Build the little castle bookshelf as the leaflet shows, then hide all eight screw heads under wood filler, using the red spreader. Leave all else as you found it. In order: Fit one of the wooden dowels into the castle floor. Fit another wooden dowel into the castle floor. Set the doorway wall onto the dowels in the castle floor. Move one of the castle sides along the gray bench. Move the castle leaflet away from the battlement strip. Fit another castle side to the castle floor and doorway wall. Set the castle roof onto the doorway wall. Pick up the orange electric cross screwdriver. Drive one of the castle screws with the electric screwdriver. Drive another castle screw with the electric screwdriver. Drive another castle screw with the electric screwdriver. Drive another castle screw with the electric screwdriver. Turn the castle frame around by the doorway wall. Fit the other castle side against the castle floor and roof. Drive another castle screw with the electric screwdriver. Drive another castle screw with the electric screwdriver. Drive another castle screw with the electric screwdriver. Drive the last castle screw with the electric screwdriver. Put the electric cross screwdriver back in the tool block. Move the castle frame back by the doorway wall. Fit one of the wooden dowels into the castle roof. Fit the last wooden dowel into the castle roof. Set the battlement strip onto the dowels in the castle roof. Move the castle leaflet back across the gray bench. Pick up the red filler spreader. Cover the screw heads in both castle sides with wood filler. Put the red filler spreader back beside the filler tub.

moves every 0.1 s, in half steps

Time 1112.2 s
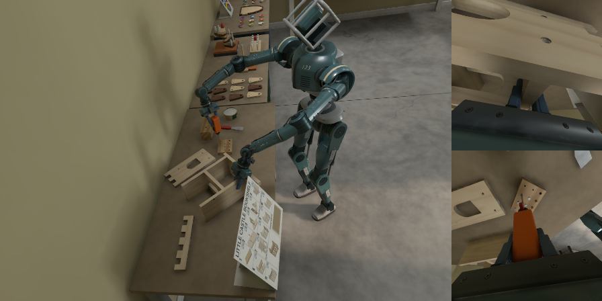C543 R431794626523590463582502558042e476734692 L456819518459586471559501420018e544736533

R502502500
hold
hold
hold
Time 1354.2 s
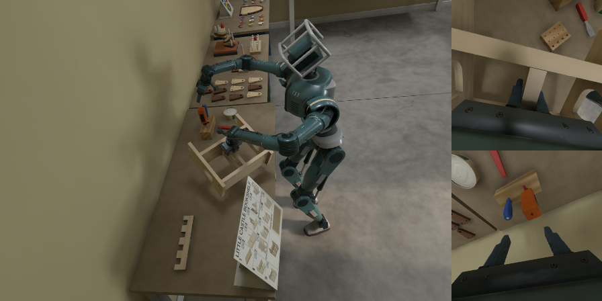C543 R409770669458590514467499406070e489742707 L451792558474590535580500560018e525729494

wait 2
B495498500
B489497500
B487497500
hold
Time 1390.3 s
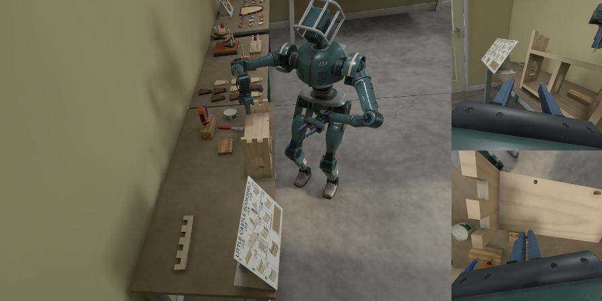C543 R486771613500600499529499404007e476735685 L556805592423494437437500577050e643780574

R603514485
R595526484
R571526488
R545520492
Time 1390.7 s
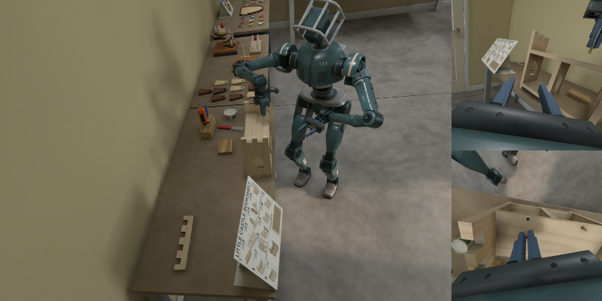C543 R506775610500600499529499404007e479736679 L556805592423494437436500577050e643780574

R520510497
R506504499
hold
hold
R500506500
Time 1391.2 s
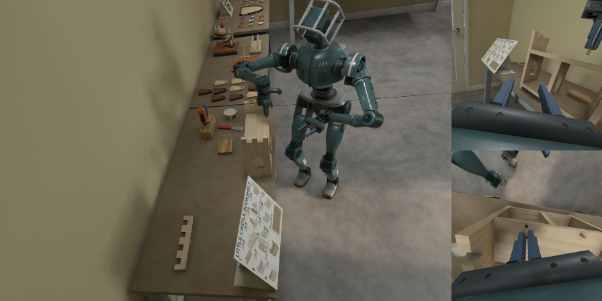C543 R508776610501600499528499404007e480737678 L556805592423494437437500577050e643780574

R500514500
R500520500
R500524502
R500520502
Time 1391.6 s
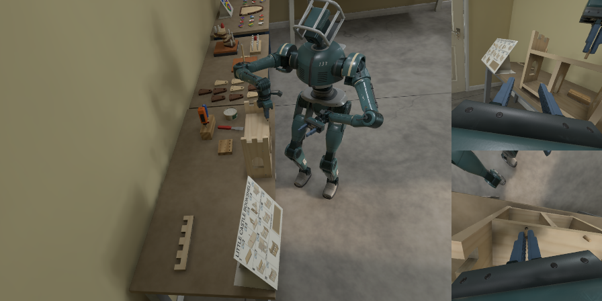C543 R509780610501600499529499404007e479739678 L556805592423494437437500577050e643780574

R498516500
R498512498
R500510500
R498508500
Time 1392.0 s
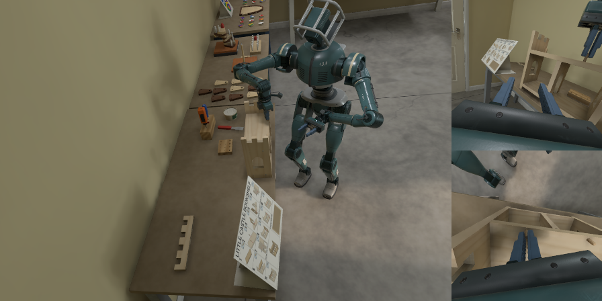C543 R509783610501600499529498404007e479740678 L557805592423494437436500577050e643780574

R498508500
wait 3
R498504500
R498502500
R498502500502500500511
hold
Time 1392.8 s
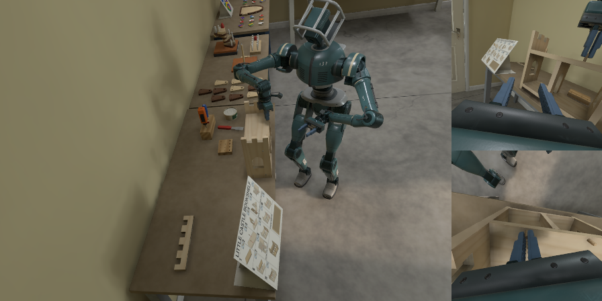C543 R509783610501600499529499404007e479740678 L556805592423494437437500577050e643780574

hold
R500498500
R500496500
R500488500
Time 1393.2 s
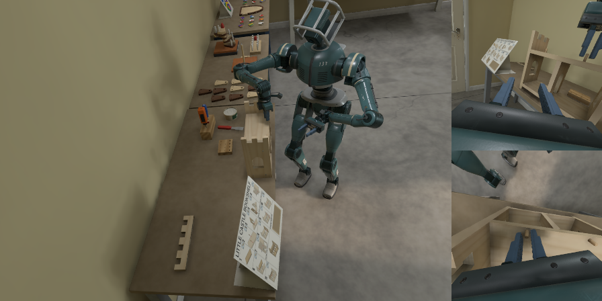C543 R508783610501600499529499404018e479740678 L556805592423494437437500577050e643780574

R500480500
R502476500
R502478502500498500500
R502486502
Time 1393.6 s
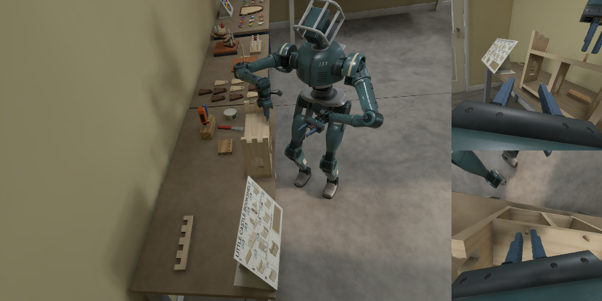C543 R509779610501600499529499404018e479738678 L556805592423494437437500577050e643780574

hold
hold
R500500498500500500483
hold
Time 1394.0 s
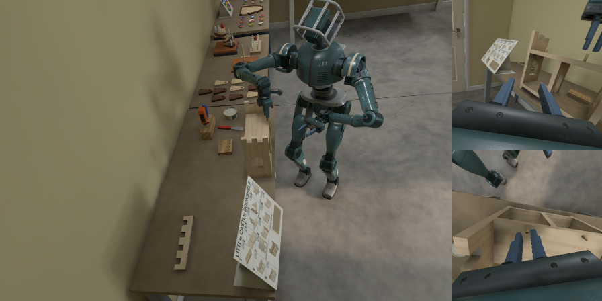C543 R509778610501600499529499404017e479738677 L556805592423494437437500577050e643780574

hold
hold
R500502500
R500510500
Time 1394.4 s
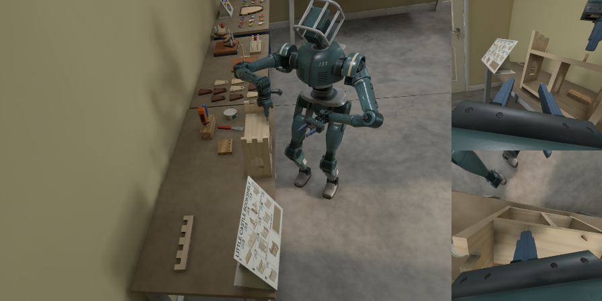C543 R509778610501600499529499404000e480738677 L556805592423494437437500577050e643780574

R500520500
R500524500e498504502
R500524502
R500530502500500500500
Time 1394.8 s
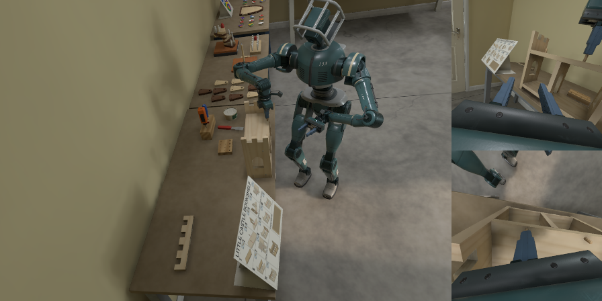C543 R509781610501600498529498404000e479738678 L557805592423494437436500577050e643779574

R500534502
R500534502
R498534502
hold
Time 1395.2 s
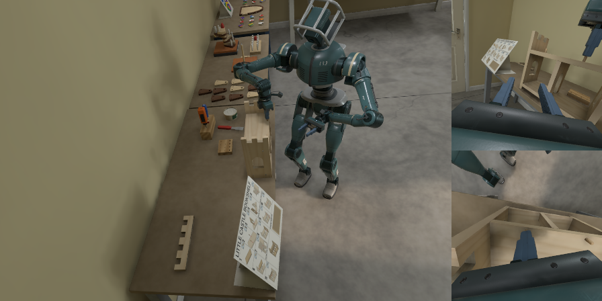C543 R509782610500600497529497404000e479739678 L557805592423494437437500577050e643780574

hold
R500526502
R500516502
R500498502
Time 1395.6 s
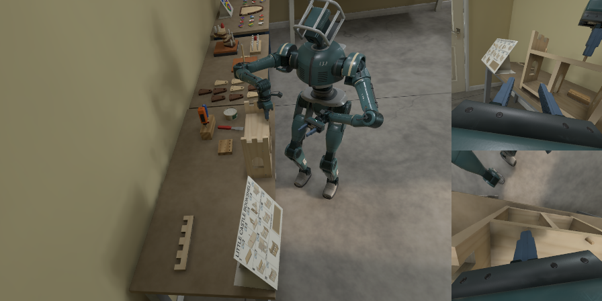C543 R509782610500600498529498404000e479739678 L557805592423494437437500577050e643780574

R498478500502498500540
R484466503498490500540
R466466506496480501540
R447478509496472499540
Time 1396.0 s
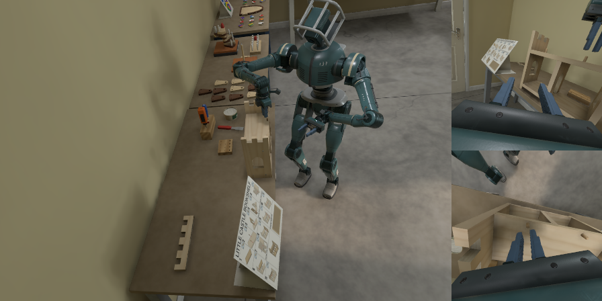C543 R505777610500600497536497407020e478737680 L556805592423494437437500577050e643780574

R437488509496464499539
R433494511494462501500
R433494513494462501500
R436496515494462501500
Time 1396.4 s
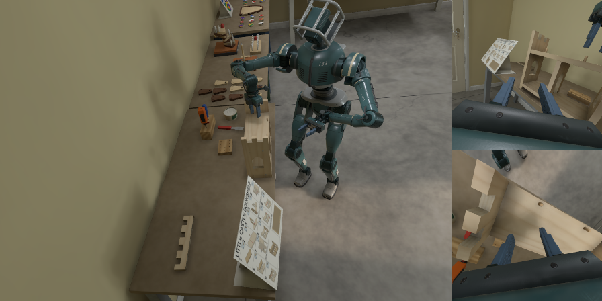C543 R491774613502600493560494420056e475738687 L556805592423494437437500577050e643779574

R436500517494460503500e490500534
R438502519494460503500e490498538
R439502523494462503500
R441502524494462503500
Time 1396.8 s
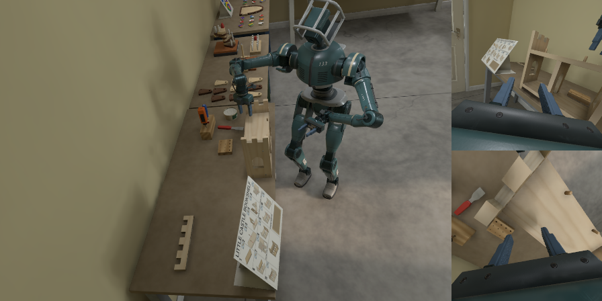C543 R478774617502599489580492441059e473739695 L556805592423494437437500577050e643779574

R442504526495462505500
R444506530495462505500
R445506534495460505500
R447504535493460505500
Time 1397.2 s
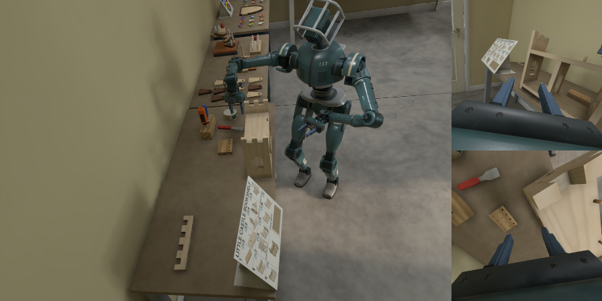C543 R465775623502599486594493466059e472741703 L556805592423494437437500577050e643780574

R449502535493462505500
R449502537495462507500
R448500539495462507500
R450496541495462507500
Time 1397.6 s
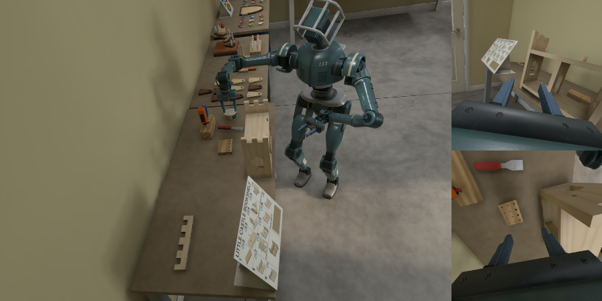C543 R454776631502598482600497494059e471742711 L556805592423494437437500577050e643780574

R452494543495462507500
R452492543495462507500
R452488543495462507500
R453484545495462509500e503492528
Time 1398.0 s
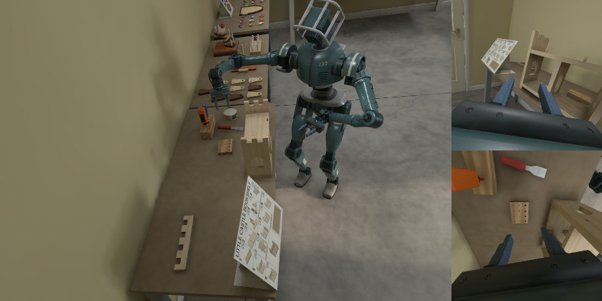C543 R444774641502598478597503522059e471743717 L556805592423494437437500577050e643779574

R455482544495462509500e502488524
R454482542495462509500
R458484540495466507500
R469486530495474507500
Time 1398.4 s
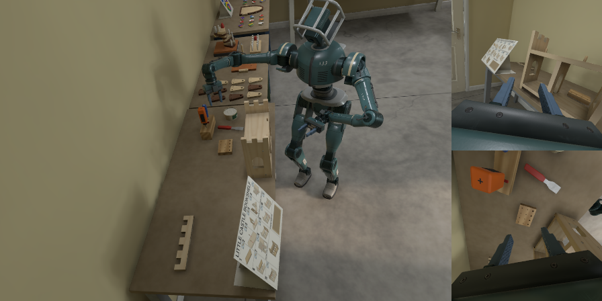C543 R434770650503597475588510547059e472741722 L556805592423494437436500577050e643779574

R481490519497484505500
R490494510500492502500
hold
R500500498
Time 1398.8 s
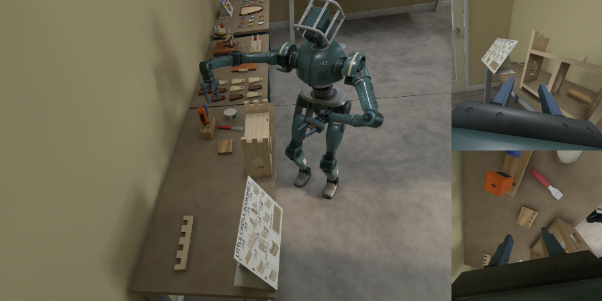C543 R431768653503597475583512554059e472741723 L556805592423494437437500577050e643779574

hold
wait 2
B501501500
B504503500
B508505500
